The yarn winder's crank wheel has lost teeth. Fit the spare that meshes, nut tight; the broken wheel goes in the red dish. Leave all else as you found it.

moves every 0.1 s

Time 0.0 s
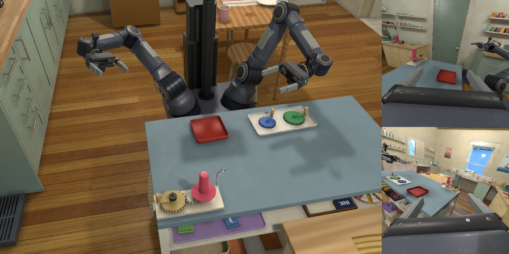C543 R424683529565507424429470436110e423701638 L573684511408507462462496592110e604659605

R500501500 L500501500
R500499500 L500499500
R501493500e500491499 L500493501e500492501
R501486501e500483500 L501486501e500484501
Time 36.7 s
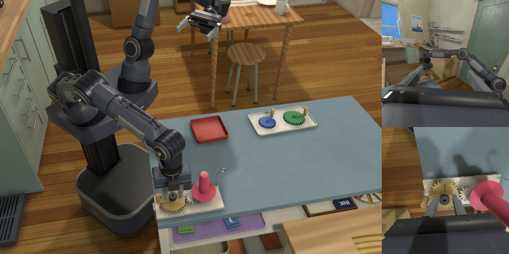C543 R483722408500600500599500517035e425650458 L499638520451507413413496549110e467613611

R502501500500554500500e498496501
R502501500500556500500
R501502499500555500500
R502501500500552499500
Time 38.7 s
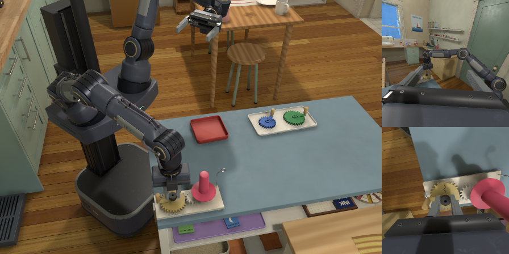C543 R482722409500600500599500510024e425650458 L499638520451507413413496549110e467613611

R504501498499444500500
R504501499499444500500
R505501499499443500500
R505501499499444500500
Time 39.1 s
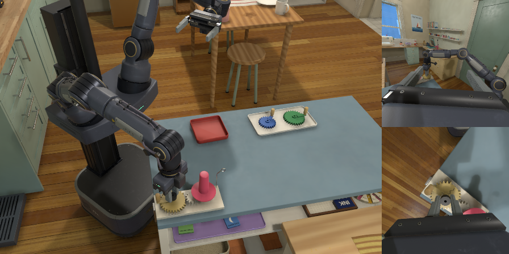C543 R482722408499600500559500580024e423651455 L499638519451507413413496549110e467613611

R505501499499445500500
R506501500499444500500
R506501500499444499500
R506501501500443499500
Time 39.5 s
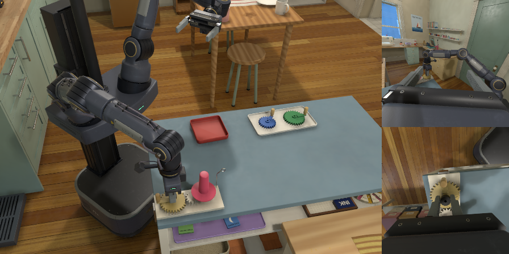C543 R481722408499600500473500596024e421653453 L499638519451507413413496549110e467613611

R506501501500443499500
R506501502500444499500
R506501502500444500500e490503493
R505501503500443500500
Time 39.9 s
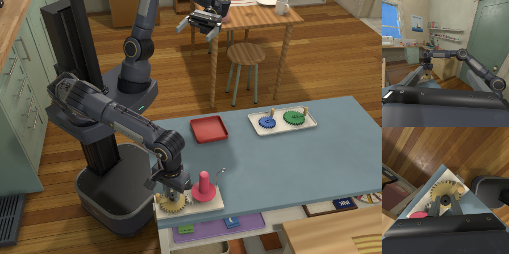C543 R482722408499600500416499555024e420654451 L499638519451507413413496549110e467613611

R505501503500444499500
R505501503501445500500
R504501503501444500500
R504501503501444500500
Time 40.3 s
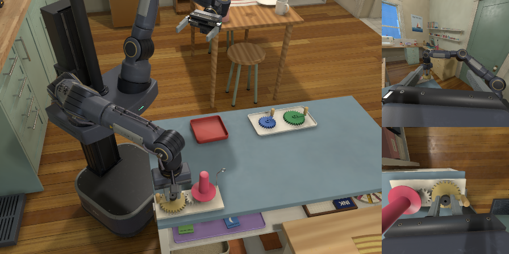C543 R482722407500600499406500466024e418656450 L499638520451507413413496549110e467613611

R503501503500447500510
R503501503500467500500
R502501503501488501500
hold
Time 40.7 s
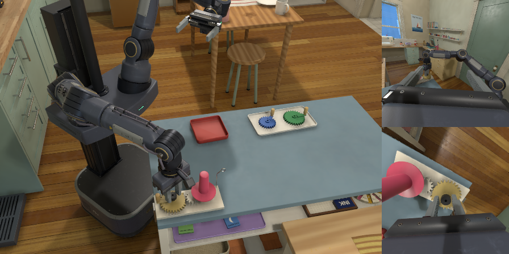C543 R482722408500600500427500432034e418657449 L499638520451507413413496549110e467613611

hold
hold
hold
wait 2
R502501500500523500500
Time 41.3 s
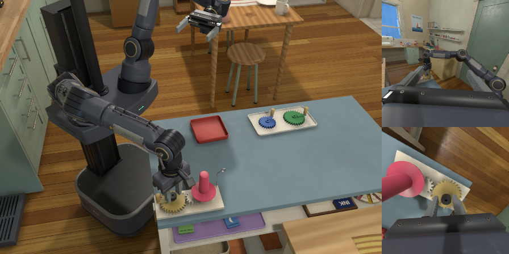C543 R482722408500600500426500432034e418657449 L499638520451507413413496549110e467613611

R502501500500545500500
R502501500500554500500
R502501499500555500500
R502501499500555500500
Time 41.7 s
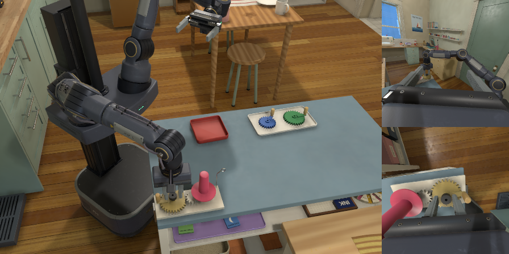C543 R483722408500600500400500498034e419655450 L499638520451507413413496549110e467613611

R502501500500556500500
R501501500500556500500e495495500
R501501500500555500500
R501501500500556500500
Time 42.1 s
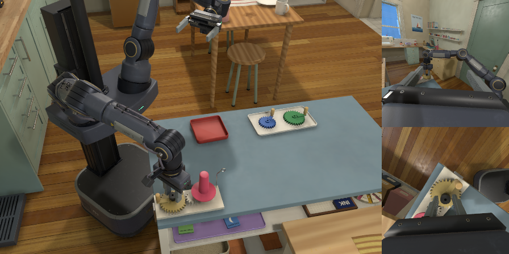C543 R482722408500600500424500565034e420654452 L499638520451507413413496549110e467614611

R502501500500555500500
R502501500500555500500
R502501499500554500500
R502501500500555500500
